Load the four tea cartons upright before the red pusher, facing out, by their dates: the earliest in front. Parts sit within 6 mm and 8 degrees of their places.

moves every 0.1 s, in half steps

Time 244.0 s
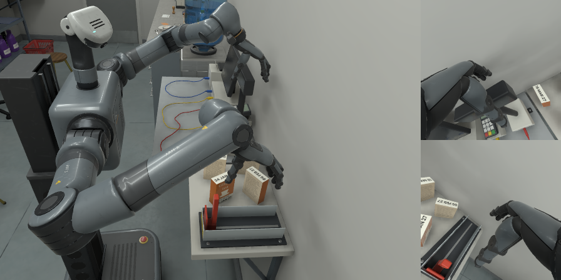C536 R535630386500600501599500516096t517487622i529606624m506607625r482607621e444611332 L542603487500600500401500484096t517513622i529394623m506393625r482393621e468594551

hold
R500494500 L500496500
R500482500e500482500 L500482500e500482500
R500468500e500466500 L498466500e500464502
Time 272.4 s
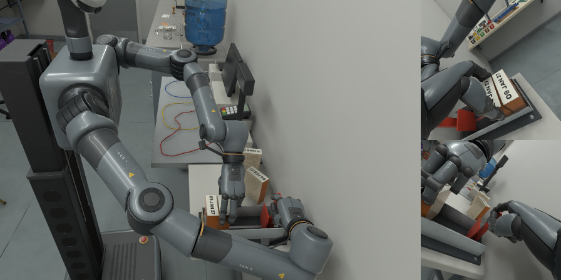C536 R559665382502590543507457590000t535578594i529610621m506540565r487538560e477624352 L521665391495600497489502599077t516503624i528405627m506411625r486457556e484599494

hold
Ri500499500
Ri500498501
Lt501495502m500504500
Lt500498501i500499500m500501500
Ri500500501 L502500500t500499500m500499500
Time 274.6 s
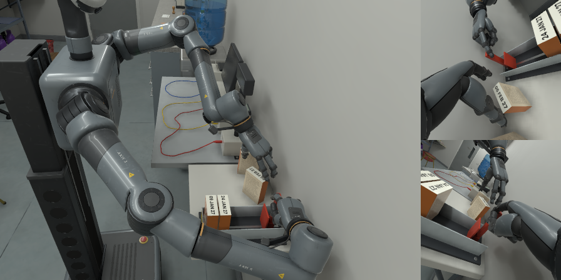C536 R559665382502590543507457590000t535578594i530610620m506540565r487538560e477625352 L549654427526595519441500580096t517513622i529395624m506393625r487460567e483576512

L513508515
hold
hold
Ri500500501
L500502500t500497501i500502501m500503500
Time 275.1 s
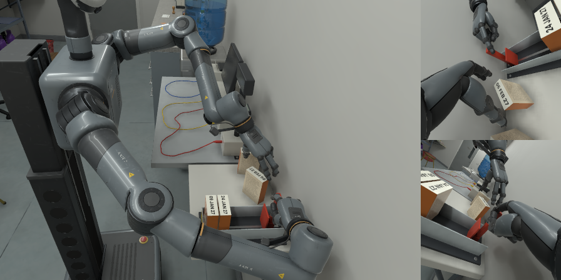C536 R559665382502590543507457590000t535578594i530611621m506540565r487538560e477624352 L550655429527594521439500579096t517513622i529395624m506393625r487460567e483576513

L500508500m500502500
Ri500499500 L498516498t500493502i500503501m500504500r500500498
Ri500498500 L498528498498500498500t500499500i500501500m500499500r500499500
Ri500499500 L500540498t500496501i500502501m500502500r500499500
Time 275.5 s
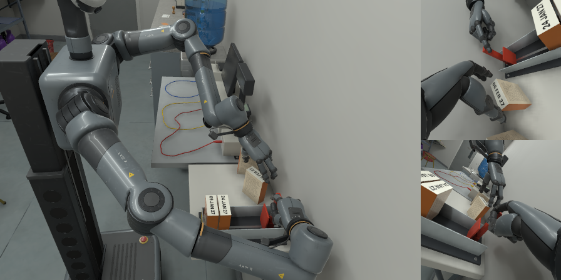C536 R559665382502590543507457590000t535578594i529609621m506540565r487538560e477624352 L550658429528594521439501579093t517507624i529398625m506396625r487460566e484579513

Ri500501499 L500546500t500502500i500499500r500500501
L500544500
L502532500
L500520500
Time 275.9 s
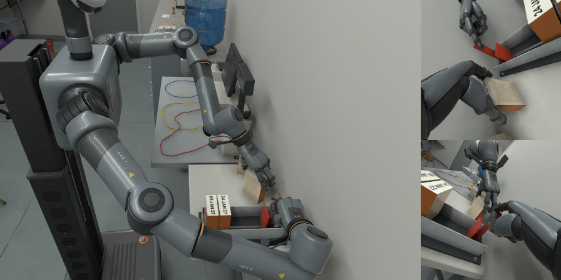C536 R559665382502590543507457590000t535578594i530610620m506540565r487538560e477624352 L550667428528594520439501579094t517509623i529398625m506397625r487460567e485585512

L500510500
hold
hold
Lt500495501i500502500m500502500
Lt500493501i500504500m500504500
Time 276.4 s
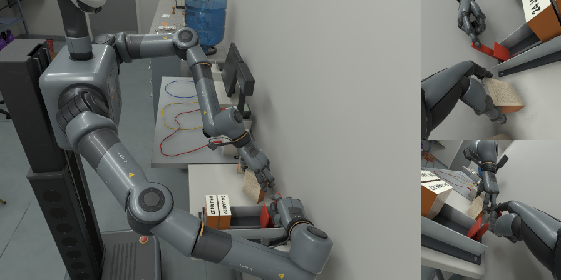C536 R559665382502590543507457590000t535578594i530610620m506540565r487538560e477624352 L550668428528594520439501579090t517506624i528401626m506398625r487460567e485586512

Lt500494500i500503499m500504499
Ri500501500 Lt500501500i501495499m500504500
Lm500505500
Lm500506500
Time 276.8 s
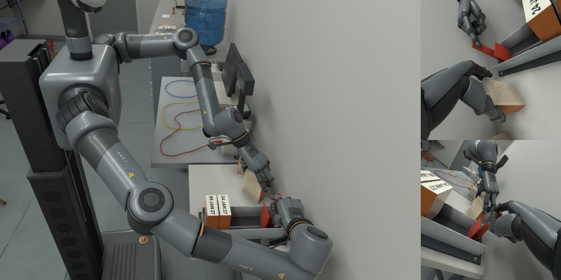C536 R559665382502590543507457590000t535578594i530610621m506540565r487538560e477624352 L550668428528594520439501579088t517506624i529399625m506404625r487460567e485586512

Lm500505500
Lm500505500
Lm500505500
Lm500501500
Lt500496501i500499500m500501500
Lt500491502i500502501m500502500r500500497
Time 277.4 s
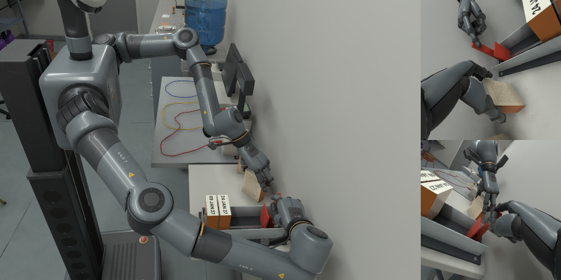C536 R559665382502590543507457590000t535578594i530610621m506540565r487538560e477624352 L550668428528594520439501579085t517506624i529399625m506409624r487460567e485586512

L500498500t500489502i500504501m500505500
L500484500500498500500r500500497e496480496
L500470502500496500500t499494501m500507500r500500497e494470500
Ri500500501 L494466506500486500500m500508500r500500497
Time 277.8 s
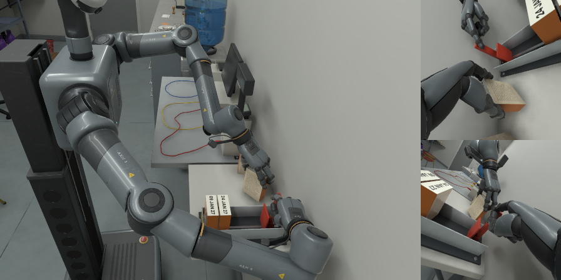C536 R559665382502590543507457590000t535578594i530610620m506540565r487538560e477625352 L550665428528594521437501578077t517500625i528404627m506408625r487460563e485583512

L487468509500474500500m500508499r500500497
Ri500501500 L481482515502456500500r500500497
L477492518502444500500
Ri500500499 L472500520500438502500r500499498e498492472
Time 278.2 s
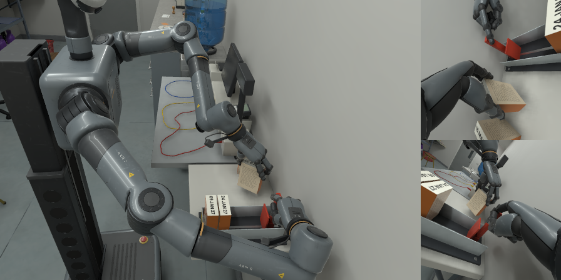C536 R559665382502590543507457590000t535578594i530611621m506540565r487538560e477625352 L546661431522594527421501561077t517501625i528405627m506409625r487459559e484580510

Ri500501499 L472500522500436500500e496490468
L472500522502436500500e497498466
Ri500500499 L472500522502438500500r500499498e499506466
L472502524502436502500e499508466
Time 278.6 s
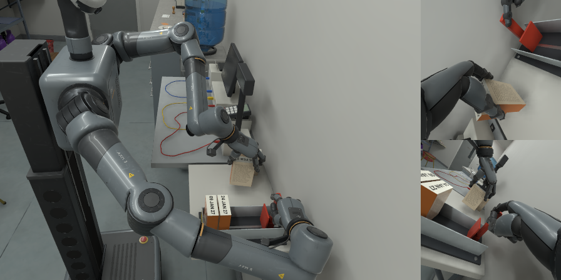C536 R559665382502590543507457590000t535578594i530611620m506540565r487538560e477625352 L539660437505594534401501512077t517501625i528405627m506409625r487458557e484579504

Ri500499500 L474502524500436502500e498508468
Ri500499500 L472500524500436500500e498510470
Ri500498501 L472500524502436500500e498514472
L472502524502436502500e498516476
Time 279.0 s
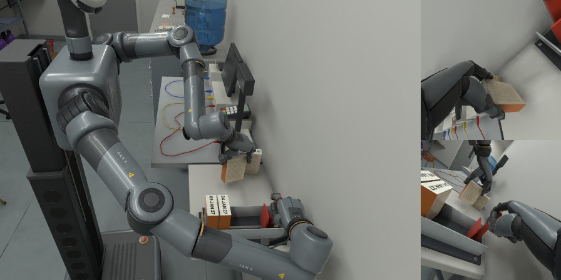C536 R559665382502590543507457590000t535578594i530610620m506540565r487538560e477625352 L532660442489594532406501465077t517501625i528405627m506409625r486458556e483581498

Ri500499501 L472502524502436502500e498514480
L472500526500436500500
L472500526500438500500
L472502526500438502500e499502488
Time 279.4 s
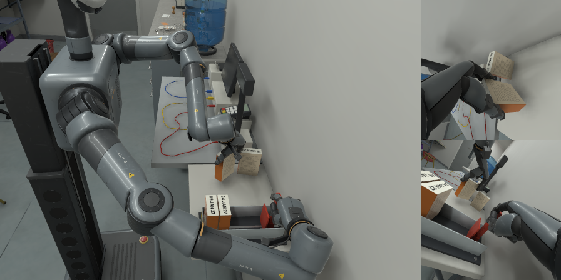C536 R559665382502590543507457590000t535578594i529610621m506540565r487538560e477625352 L526660446477594524428500430077t517501625i528405627m506409625r486458556e484584496

L472502528502436502500e495490488
L472500526502436502500e493480489
Ri501500500 L472500526500438502500e496482498
L474502526500440500500e494476502
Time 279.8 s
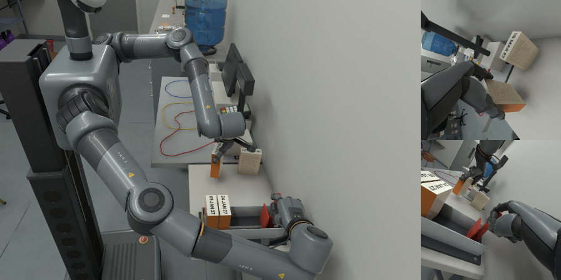C536 R559665382502590543507457590000t535578594i529610621m506540565r487538560e477624352 L519661452467594509474500403077t517501625i528405627m506409625r486458556e483581494

L476504524500444500500e497484508
L481506519500456500500
L487510513500472502500
L496508506
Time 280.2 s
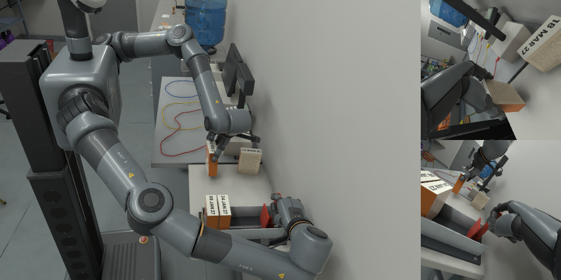C536 R559665382502590543507457590000t535578594i529610621m506540565r487538560e477625352 L514662456466594498506500400077t517501625i528405627m506409625r486458556e483579497

L500504502500496502500
hold
Ri500501500
L502500500500502500500
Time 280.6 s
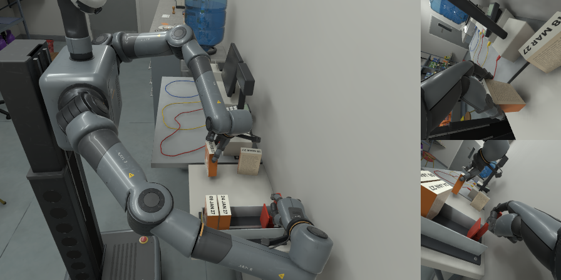C536 R559665382502590543507457590000t535578594i530610621m506540565r487538560e477625352 L514663456466594497508500400077t517501625i528405627m506409625r486458556e483580497

L506506500500510500500
Ri500500499 L510512503502518500500
Ri500501499 L508520503502516500500
Ri500500499 L506526500500510498500
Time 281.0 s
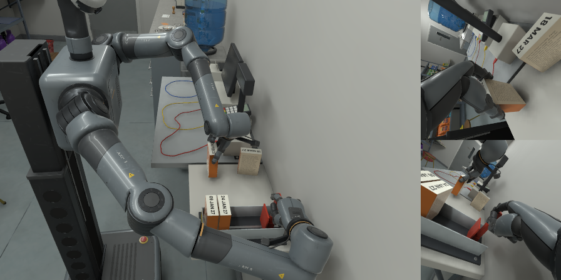C536 R559665382502590543507457590000t535578594i530610620m506540565r487538560e477625352 L515664456465594501500501400077t517501625i528405627m506409625r486458556e483581495

L502522500
L500514500
hold
Ri500501500
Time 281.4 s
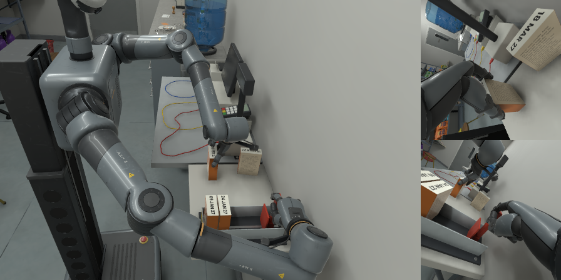C536 R559665382502590543507457590000t535578594i530610620m506540565r487538560e477625352 L516668456466594502497501400078t517501625i528405627m506409625r486458556e483583495

L500504502
Ri500500501
Ri500498501 Lt500496501m500505500
Ri500499501 L500502502t500499500i500499500m500502500
Lt500499500m500499500
L500500500t501500500i500498500m500499500
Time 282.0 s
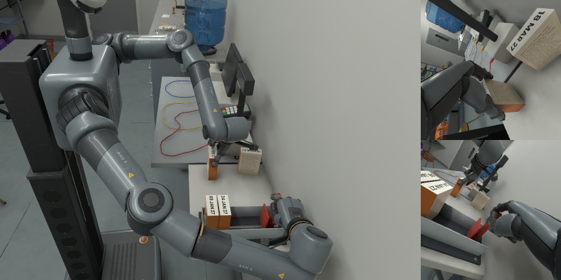C536 R559665382502590543507457590000t535578594i530610621m506540565r487538560e477625352 L516668456466594502497501400080t517503625i528404627m506408624r486458556e483583495

L502496500t500501500i500498499m500498500
L502482500t500502500i500497499m500498500
L502466500500502502500t500505499i500495499m500493500r500501502
Ri501500500 L500442500500506500500t500507498i501492498m500487500r500501505
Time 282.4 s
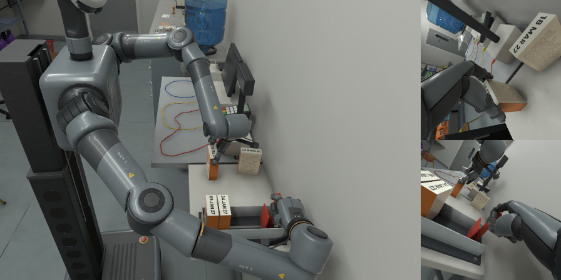C536 R559665382502590543507457590000t535578594i530610621m506540565r487538560e477625352 L516664456466594502497501400085t517506624i528404626m506404625r487458557e483581496

L500428500500514500500i501492498r500501505e489450507
L500438500500528500500t500504499i501495498r500501506
L498460498500544500500i500496499r500501505
Ri500501499 L498484498500554498500t500502500r500500504
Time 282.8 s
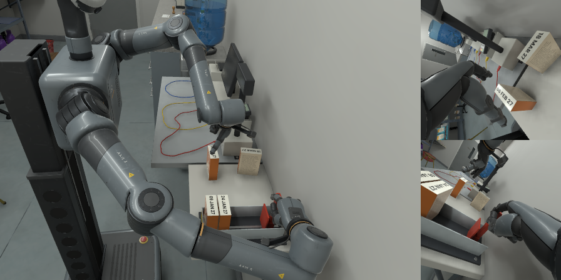C536 R559665382502590543507457590000t535578594i530610621m506540565r487538560e477625352 L515652456468594509476501403096t517512622i529397625m506393625r487460564e481571498

L498496498498558498500
Ri500500499 L498500500498560500500r500500502
L496500500498560500500e490472521
L496502500498560498500
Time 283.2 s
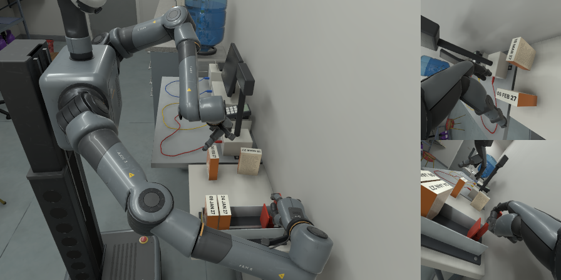C536 R559665382502590543507457590000t535578594i530610620m506540565r487538560e477625352 L515651456474595519441500419096t517513622i529394623m506393625r487460567e479566502

Ri500499501 L496500498498560498500
L496500498498560500500
L498500500498560500500
Ri501500500 L498500502498560498500e489478541
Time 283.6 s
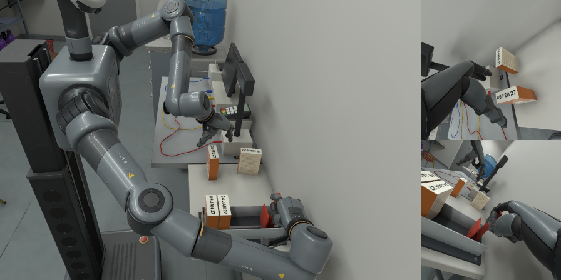C536 R559665382502590543507457590000t535578594i529610621m506540565r487538560e477625352 L515651456487595529409500459096t517513622i529394623m506393625r487460567e477561510

L496500502498560500500
L496500502498558500500
L496502500496560500500
L496502502496560502500e486492557
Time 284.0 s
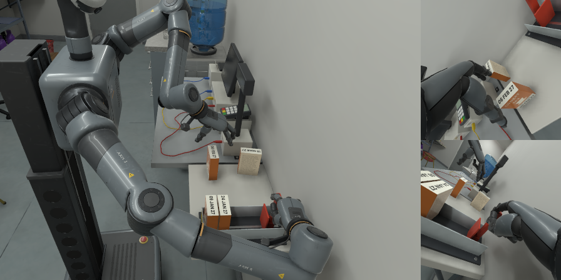C536 R559665382502590543507457590000t535578594i530610620m506540565r487538560e477625352 L514651456500595531400501498096t517513622i529394623m506393625r487460567e475558521

L496500504498560502500
L498500502498560500500
L498502502498560502500
L498500504498560502500e478502558
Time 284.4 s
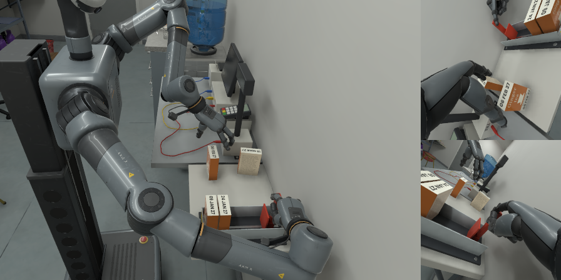C536 R559665382502590543507457590000t535578594i530610620m506540565r487538560e477624352 L513651456514596526412500547096t517513622i529394623m506393625r487460567e471558533

L498500504498560502500
L498500504498560502500
L498502504498560502500
Ri500501500 L500500504498560502500e478492526
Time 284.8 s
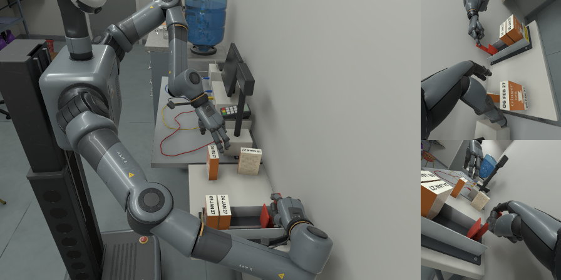C536 R559665382502590543507457590000t535578594i530610620m506540565r487538560e477625352 L513651456523596516442500581096t517513622i529394623m506393625r487460567e466559544

L500502502498560504500
L500506502498556504500
L500512502500552502500
L500514502500540502500
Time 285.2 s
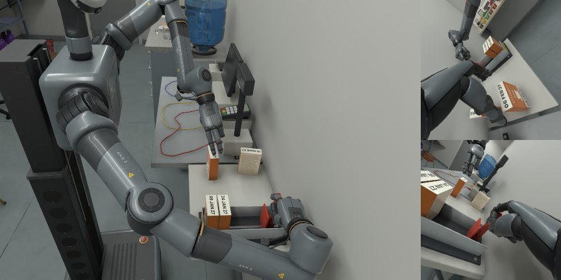C536 R559665382502590543507457590000t535578594i530610621m506540565r487538560e477625352 L513652457525596506476500597096t517513622i529394623m506393625r487460567e463554542

L500514500500526502500
L500510500500512500500
hold
Ri500499500
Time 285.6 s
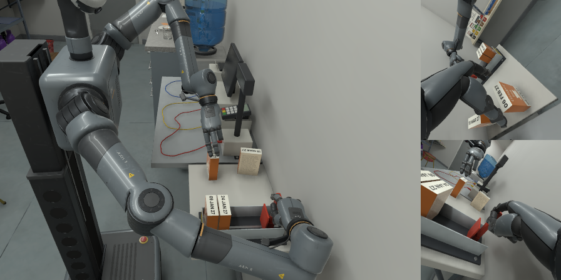C536 R559665382502590543507457590000t535578594i530611621m506540565r487538560e477625352 L513655456526596502493500600096t517513622i529394623m506393625r487460567e464552538

hold
L502502500t500496501i500503501m500503500
L502508500500498500500i500505502m500502501r500500499
L502516500498494500500t500491503i499506502m500505501r500500497
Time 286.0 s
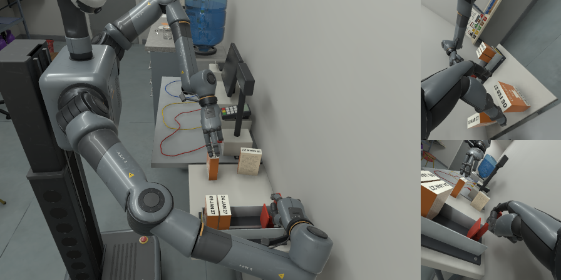C536 R559665382502590543507457590000t535578594i530610620m506540565r487538560e477625352 L513656456526596503491500600096t517510623i529397625m506395625r487460566e464553539

L502528500498492500500t500499501i500501501m500502500r500500499
L502540502498494500500r500500501
L502544500
L502542500
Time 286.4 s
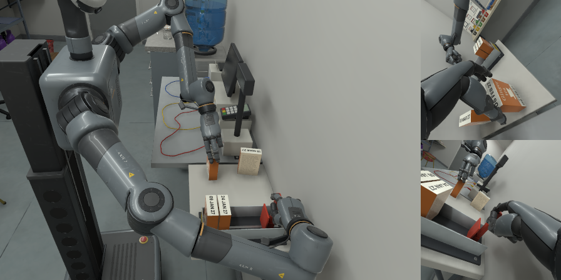C536 R559665382502590543507457590000t535578594i529610621m506540565r487538560e477625352 L513663457526597502488501599094t517509623i529398625m506397625r487460566e468565545

L500534500i500499500
L500522500
hold
hold
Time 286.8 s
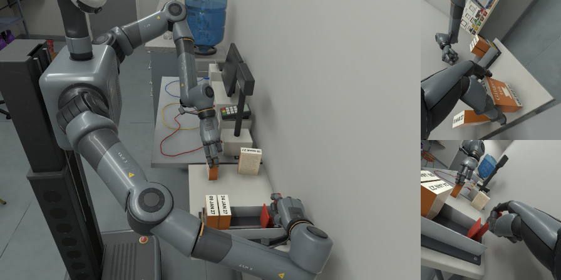C536 R559665382502590543507457590000t535578594i530610620m506540565r487538560e477625352 L513668457526597502488501599095t517509623i529397624m506397625r487460567e471571547

L502500500
Ri500500501
Lt500495501i500502500m500502500
Lt500493501i500505500m500504500
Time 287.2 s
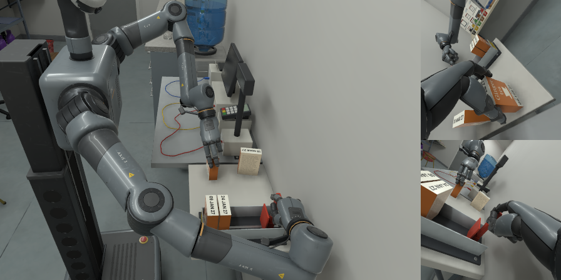C536 R559665382502590543507457590000t535578594i530610621m506540565r487538560e477625352 L513668456526597502488501599093t517508623i529398625m506398625r487460567e471571547

Li500505500m500505500
Ri500499500 Lt500496500i500504500m500505500
Ri500498500 Lt500497500i500505500m500505500
Ri500499500 Lt500497500m500505500
